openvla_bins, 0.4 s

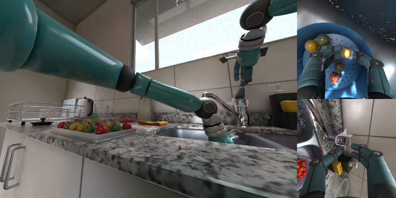R 401 -81 427, 40 67 62, 28 -74 61, 21, tips 0 -20 145, 12 19 147, -12 19 147. L 265 248 291, 32 93 -19, -5 -19 -98, 21, tips 0 19 145, 12 -18 146, -12 -19 146. Base. Head 29 -9. Camera 226, 0 -99 15

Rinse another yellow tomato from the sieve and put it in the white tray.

128 128 128 128 128 128 44 128 128 128 128 128 128 128 128 128 126 98 144 150 130 122 12 128 128 128 128 128 128 128 128 128 128 128 128 128 128
